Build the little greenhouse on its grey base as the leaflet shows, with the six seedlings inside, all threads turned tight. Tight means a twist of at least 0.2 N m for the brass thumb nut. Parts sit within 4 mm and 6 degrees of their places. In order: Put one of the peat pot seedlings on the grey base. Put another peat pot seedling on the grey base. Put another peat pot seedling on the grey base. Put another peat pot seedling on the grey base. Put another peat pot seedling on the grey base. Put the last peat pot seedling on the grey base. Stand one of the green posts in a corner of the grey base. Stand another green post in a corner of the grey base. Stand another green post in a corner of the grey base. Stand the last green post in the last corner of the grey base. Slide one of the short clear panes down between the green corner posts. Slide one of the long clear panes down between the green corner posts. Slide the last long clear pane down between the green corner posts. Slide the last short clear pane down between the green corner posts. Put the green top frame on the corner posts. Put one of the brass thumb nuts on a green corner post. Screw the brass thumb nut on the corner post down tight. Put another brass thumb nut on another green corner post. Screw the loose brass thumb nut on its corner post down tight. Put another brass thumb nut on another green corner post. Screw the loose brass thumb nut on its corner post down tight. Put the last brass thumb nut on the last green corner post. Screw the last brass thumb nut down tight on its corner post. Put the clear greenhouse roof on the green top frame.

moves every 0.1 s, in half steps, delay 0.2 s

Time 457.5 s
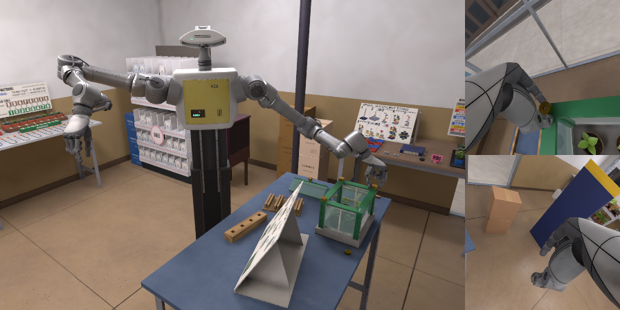C522 R366603512500600500488500401021t514524634i517577636m507547580r489543571e320536611 L662668570500600500402500518012t515471634i516432636m507453580r489456571e603624657

L498498504499580502500t502479494i502517493r500500497e526436559
L500498504499596502500t502479494i503518494m500500496r500500497
L500498504499598502500t502480494i503519493m500500497r500500497
L500498504499592502500t501481494m500500497r500500497
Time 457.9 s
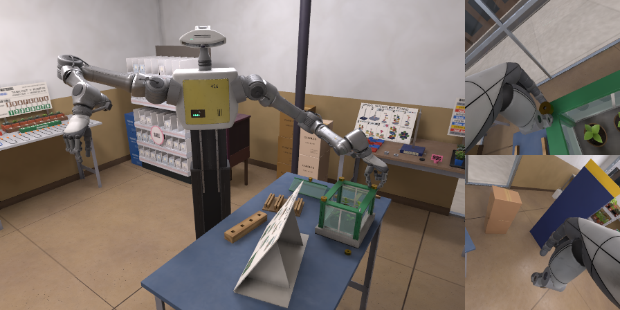C522 R367603512500600500488500401021t514524634i517577636m507547580r489543571e320535611 L662668569500600501421499561009t515469634i517434635m507453578r489456569e609611668

L500498504497580501500t502481494m500500497r500500497
L500498504497570501500t501481494m500500497r500499497e530432477
L500498504499572502500t501482495m500500497r500499497
L498496504501576503500t501483495m500500497r500499497
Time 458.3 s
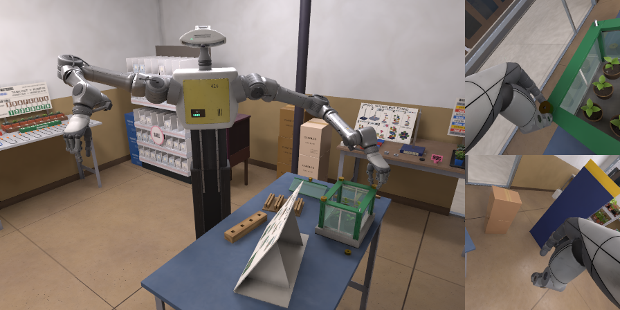C522 R367603512500600500488500401021t514524634i517577636m507547580r489543571e320536611 L662668570501600501474500596009t516468633i516433635m507452574r489456565e617592667

L495496504501584503500t501484495i504522492m500500497r500499497
L491498504501592503500t501485495m500500497
L487500504503592504500t500488496i504523492m500500497r500499498
L483500507503586504500t499492498m500499498r500499499
